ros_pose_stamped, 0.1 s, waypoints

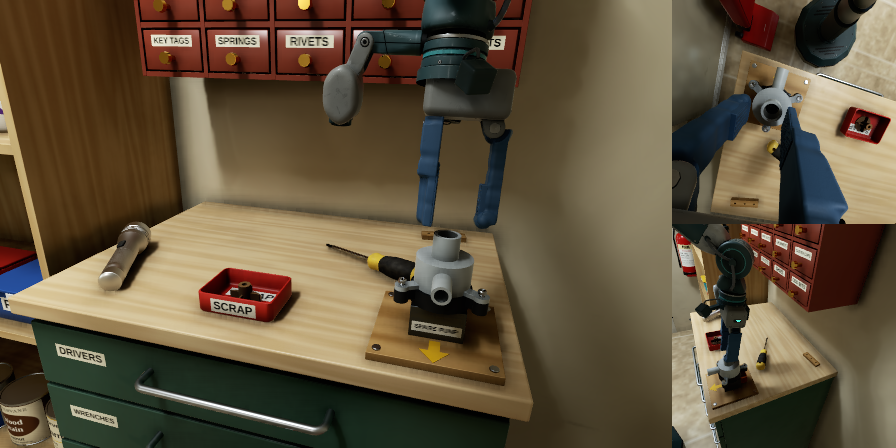R 420 -471 146, -15 8 -98, 38 92 2, 42. Camera 15 -307 284, 93 -13 -34, -13 -99 3
pose: {position: {x: 0.4202, y: -0.4708, z: 0.1464}, orientation: {x: -0.195, y: -0.977, z: -0.025, w: 0.084}}
gripper: {position: 0.0419}

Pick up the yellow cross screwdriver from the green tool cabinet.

pose: {position: {x: 0.5220, y: -0.4642, z: 0.0864}, orientation: {x: 0.251, y: -0.966, z: 0.064, w: -0.013}}
gripper: {position: 0.0579}
